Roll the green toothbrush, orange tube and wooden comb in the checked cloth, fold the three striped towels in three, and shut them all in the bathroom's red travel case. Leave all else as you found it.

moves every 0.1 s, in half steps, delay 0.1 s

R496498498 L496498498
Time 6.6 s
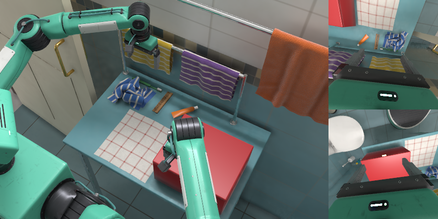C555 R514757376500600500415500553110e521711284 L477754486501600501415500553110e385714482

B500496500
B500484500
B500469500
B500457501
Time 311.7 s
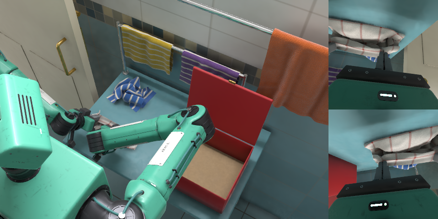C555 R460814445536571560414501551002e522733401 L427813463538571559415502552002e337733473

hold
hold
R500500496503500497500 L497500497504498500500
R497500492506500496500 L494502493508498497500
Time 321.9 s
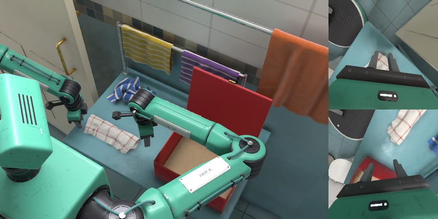C555 R480792425500600500477500597059e556729371 L409820461500600500499500600029e330718473

L503468508499514502503
L505474509500512500500
L505482504500508500500
L501488503
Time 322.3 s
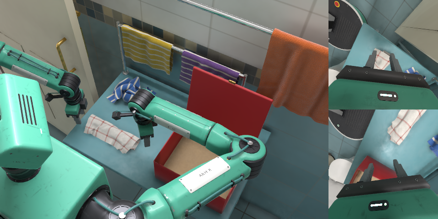C555 R480792425500600500477500597059e556729371 L410814463500600500510500599040e329714473

hold
hold
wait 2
L502498496
hold
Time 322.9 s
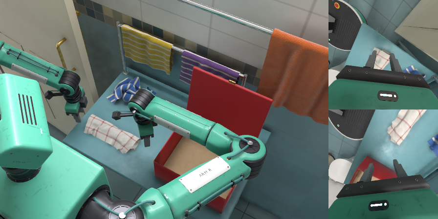C555 R480792425500600500477500597059e556729371 L410813464500600500511500599040e329714473

L502498496
hold
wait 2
R495502502501508498504 L503498497502506501506
R488504508501518498511 L508500497502510501516
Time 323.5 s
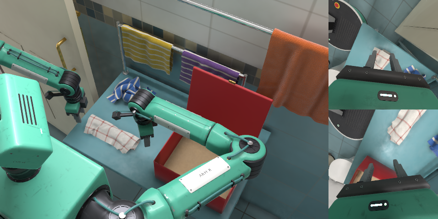C555 R480792425500600500478500597059e556729371 L410813463500600500512500599040e329714473

R480510511500526500500 L510500498500514500500
R476516515500532500506 L512500499500518500527
R473522516500532500500 L512500497500520500500
R473524516500532500507 L512500497500518500537
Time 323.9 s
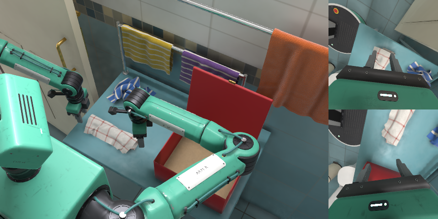C555 R475795429500600500498500600076e552732375 L412813463500600500524500597042e331714474

R474528514500532500500 L511502496500516500500
R476532515502530501506 L512502497500516500511
R476534515502530501500 L512504497500518500500
R476538513500530500505 L512506497500516500507
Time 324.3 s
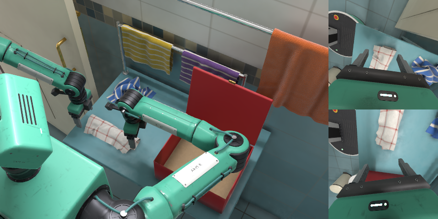C555 R470802433500600500522500598089e547737380 L415814463500600500536500593085e335714475

R476544515500528500500 L511512496500516500500
R476552513502526501504 L511516496500516500506
R477552512502524501500 L511516496500512500500
R482548510500522500500 L508516497500510500500
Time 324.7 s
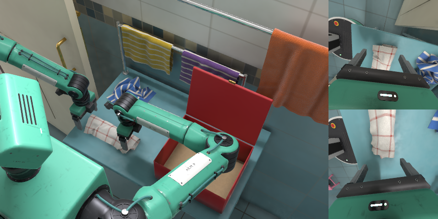C555 R464813436500600500542500591098e541745383 L417817463499600500547500588098e338715476

R486536507500516500500 L506512496501508498500
R492524503503510499500 L503508497501506498500
R496512500 Le510498502
R499502497500502500503 L502498496502500501503
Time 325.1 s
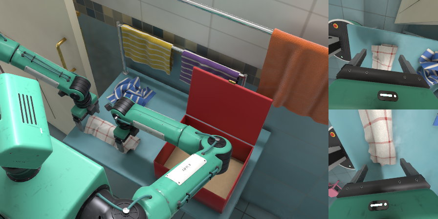C555 R461820438501600500551500586098e536750384 L418820463500600500552500586098e340717477

hold
L501498498500500500500
hold
hold
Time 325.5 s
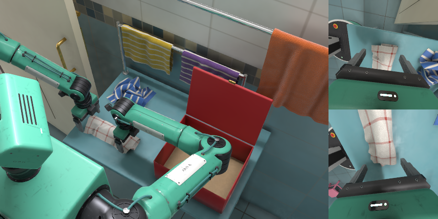C555 R461821438501600500552500586101e536751384 L418820463500600500552500586101e341716477

R501498498
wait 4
R503498499
hold
hold
hold
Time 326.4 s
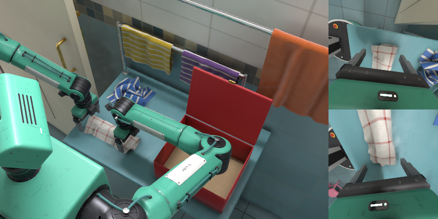C555 R462820438501600500552500586101e536751384 L418820463500600500552500586101e341716477

R501506498 L501506498
R501514498 L503514499
R501524498502498501500 L504522502
R502528501 L504526502
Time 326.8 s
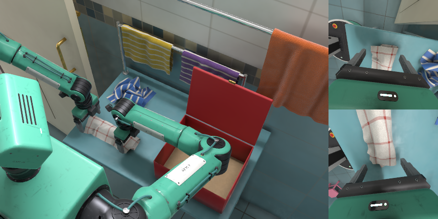C555 R462823438501600500552500586101e536751384 L419822463500600500552500586101e342717477

R502528501 L503526499
R502524501 L503522499e503526499
R503518499 L502516501e501524498
R501510498 L500510500500498500500e499520497
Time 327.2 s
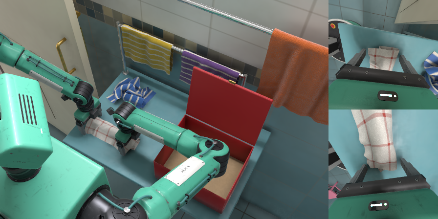C555 R462829439500600500551500586101e535754383 L419828464500600500552500586101e343721477

R501504498 Le501512498
L501500498500500500500
hold
hold
hold
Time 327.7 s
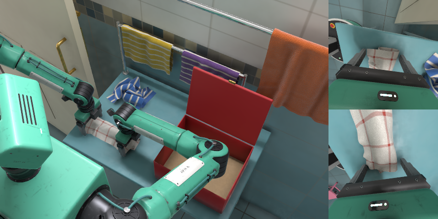C555 R462830439500600500551499586101e534755383 L419829464500600500551500586101e343724477

R501498498499500502493 L499498497500500500493
hold
R501498498500500500497 L501498498500500500494
hold
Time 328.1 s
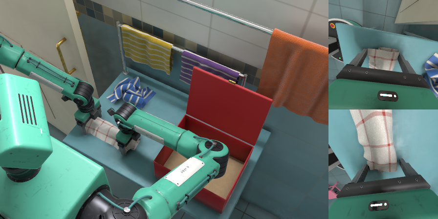C555 R462830439500600500551500586091e534755383 L419829464500600500551500586091e343724477

hold
R501498498500500500493 L500498496500500500493
hold
R499498497502500501497 L501498498500500500497
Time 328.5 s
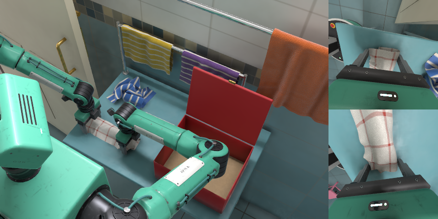C555 R462830439500600500551500586084e534755383 L419829464500600500551500586084e343724477

R499498497502500501493 L501498498502500501493
R502498496500500500493 L501498498502500501493
R502498496500500500493 L499498497500500500493
hold
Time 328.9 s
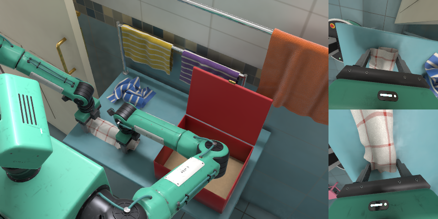C555 R462830439500600500551500586070e535755383 L419829464500600500551500586070e343724477

hold
R501500498500500500493 L501498498500500500493
hold
R501498498500500500497 L501498498500500500497
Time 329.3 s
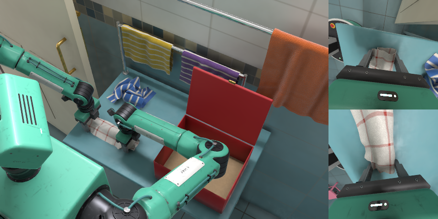C555 R462830439500600500551500586063e535755383 L419829464500600500551500586063e343724477

hold
R499498497500500500493 L502498496500500500493
hold
R501498498500500500497 L501498498502500501497
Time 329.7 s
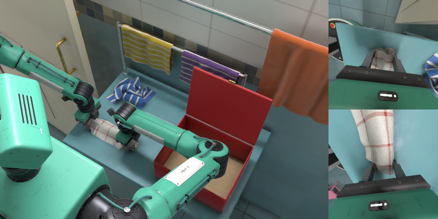C555 R462830439500600500551500586053e534755383 L419829464500600500551500586053e343724477

hold
L499498497500500500500
R501498498500500500493 L499498497500500500493
hold
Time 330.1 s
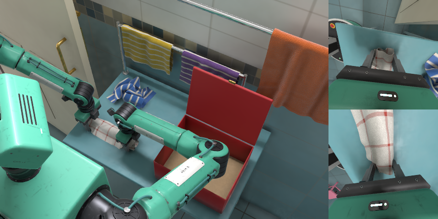C555 R462830439500600500551500586043e534755383 L419829464500600500551500586043e343724477

R499498497502500501497 L501498498500500500497
hold
R502500496500500500500
hold
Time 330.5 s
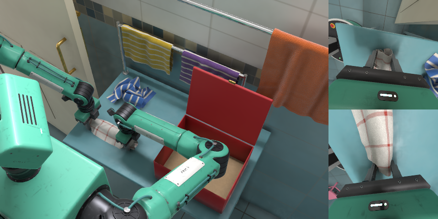C555 R462830439499600501551500586041e535755383 L419829464500600500551500586040e343724477

R501498498500500500493 L499498497500500500493
hold
R499498497500500500497 L502498496500500500497
hold
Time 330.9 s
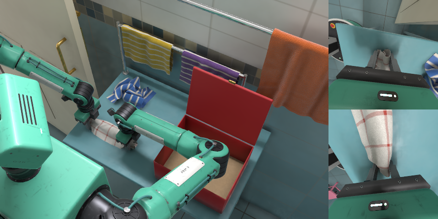C555 R462830439499600500551500586031e535755383 L419829464500600500551500586030e342724477

hold
hold
R501498498500500500493 L499498497500500500493
hold
R501498498500500500497 L501498498502500501497
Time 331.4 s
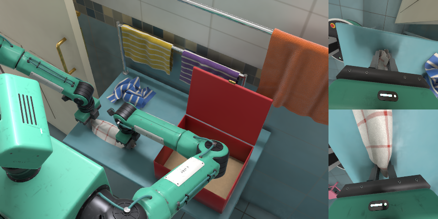C555 R462830439500600500551500586024e534755383 L419829464500600500551500586023e343724477

hold
L501498498500500500500
hold
R501498498502500501493 L499498497500500500493
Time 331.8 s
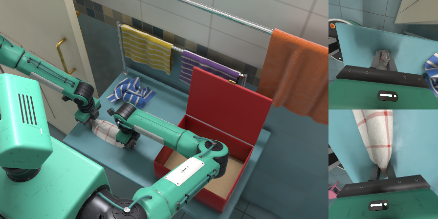C555 R462830439500600500551500586021e534755383 L419829464500600500551500586020e343724477

hold
R502498496500500500495 L501498498500500500495
hold
R499498497501500498497 L501498498500500500497
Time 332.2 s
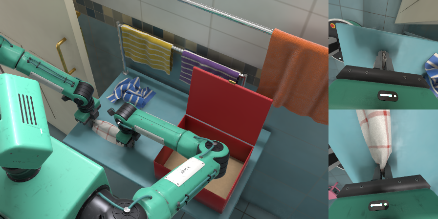C555 R462830439499600500551500586008e535755383 L419829464500600500551500586007e343724477

hold
R501500498500500500500
hold
R501498498500500500497 L501498498502500501497
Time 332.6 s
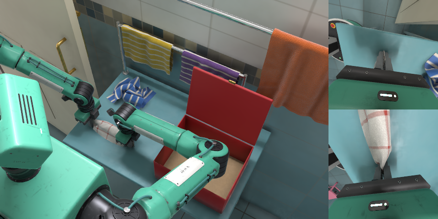C555 R462830439500600500551500586005e534755383 L419829464500600500551500586004e343724477

hold
hold
R501498498500500500504 L499498497500500500504
hold
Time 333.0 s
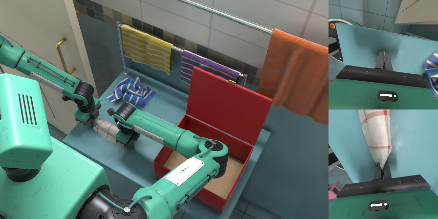C555 R462830439500600500551500586005e534755383 L419829464499600500551500586003e343724477

hold
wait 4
R502494496 L501494498
R502490496 L501490498
R501484498 L501484498
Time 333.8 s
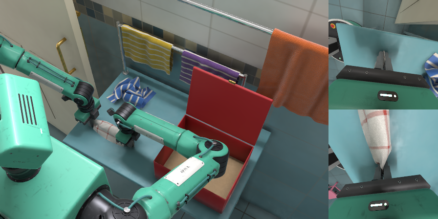C555 R462830439500600500551500586005e534755383 L419829464499600500551500586003e343724477

R499480497 L502478496
R499478497 L502476496
R501478498 L501478498
R502478496 L501478498
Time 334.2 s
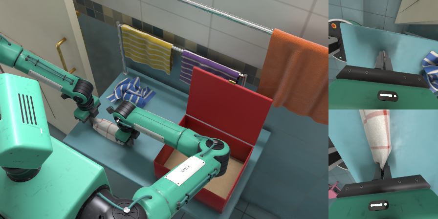C555 R462826439500600500551500586005e535753384 L419825464500600500551500586003e341722477

R502478496 L501478498
R501480498 L501480498
R499482497500502500500 L501482498501500498500
R499486497 L499486497
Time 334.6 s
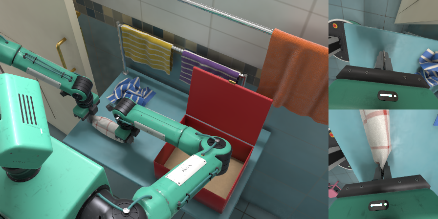C555 R462822439500600500551500586005e536751384 L419821464500600500551500586003e340720476

R501490498 L499490497
hold
hold
hold
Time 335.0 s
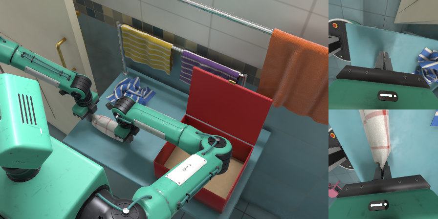C555 R462820439500600500551500586005e536750384 L419819464500600500551500586003e339719476

hold
R500482496 L501482498
R502462496 L501462498
R503446497 L502446496
R502438495500498500500 L504436495500498500500e494468499
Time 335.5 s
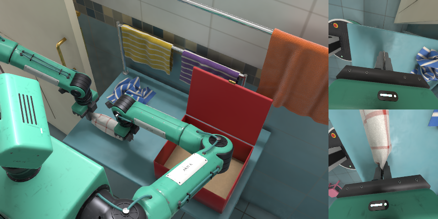C555 R462816439500600500552500586005e537748384 L419815464500600500551500586003e338717476

R505434494 L507436494
R508440493 L507440494499500502500
R510444493 L510444493
R511448490 L512446492
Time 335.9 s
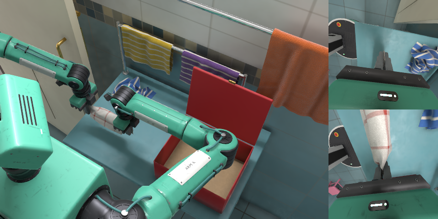C555 R463803438500600500551500586005e540742385 L420802463500600500551500586003e336711475

R520450485498500499500 L519448487499500502500
R529450480496500500500 L529450480
R540452474494500499500 L540452474497500503500e545472512
R547456469494500499500 L547458469
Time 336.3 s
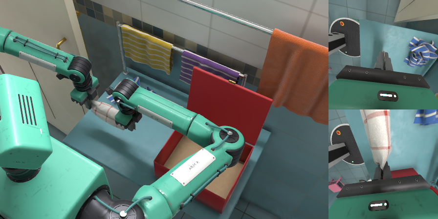C555 R467792436500600499551501586005e544736383 L424791461499600499551501586003e338707476

R552466467494500499500 L552466467497500503500
R551476466494500499500 L551476466495500502500
R548484467494500499500 L550484468495500502500
R548492467496500500500 L547490469497500503500
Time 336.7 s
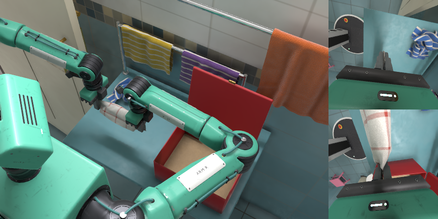C555 R478785429500600495551505586005e552732376 L435784454497600496551505586003e351702479

R548496467496500500500 L548494467497500503500
R551496466496500500500 L551494466e566496504
R551494466496500500500 L549496465497500501500e563498502
R551494464496500500500 L550496463497500501500e564502500
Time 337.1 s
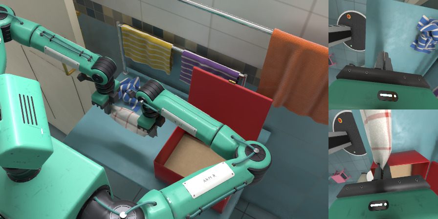C555 R489784422500600491551508586005e559730366 L446783448495600493551508586003e364702480

R550496463496500500500 L551496464497500501500e564506498
R550496463496500500500 L551496464496500500500e566506495
R552496462494500499500 L552496462495500502500e564506494
R552496462 L551496464e566506490
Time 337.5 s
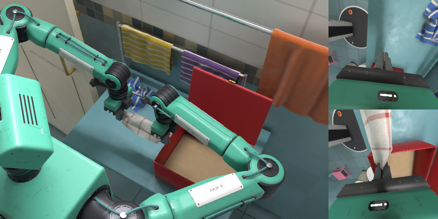C555 R500783415500599488551510586005e565729354 L457782440494599491550511586003e378702480

R551498464496498500500 L552498462497500501500e564508489
R551498464495500502500 L550498461495500502500e560508488
R550498463493500501500 L550496463
R550498463 L549498465497500501500
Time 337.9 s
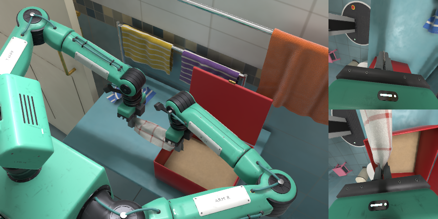C555 R512783407499599484550514585005e570727342 L469782432492599488550515585003e393703477

R549496465494500499500 L549498465495500502500
R547498464493500501500 L547500464495500502500
R547502464493500501500 L547504464495500502500
R547506464493500501500 L547506464494500504500e557514475
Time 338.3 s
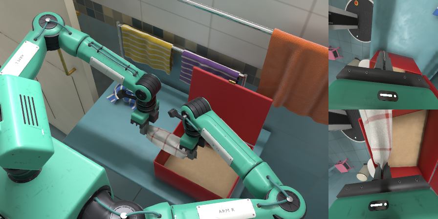C555 R523783399498598480550518585005e572726331 L480782425490598484550518585003e405706473

R546510466491500500500 L547510464494500504500
R546514466491498500500 L545512463495500502500
R544516465491498500500 L544516465493500501500
R544516465491500500500 L544516465492500503500
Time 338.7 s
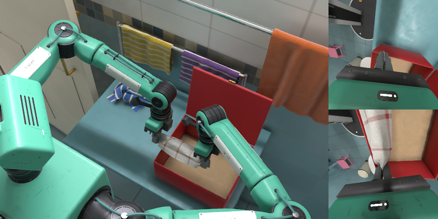C555 R534785392497597474549524584005e574725321 L491784417487597480549524584003e417710468

R541516468493500501500 L539516467494500504500
R535514472493500501500 L533514471495500502500e538520473
R525510478e499494487 L525510478495500502500e531512481
R515504487496500500500 L515506487
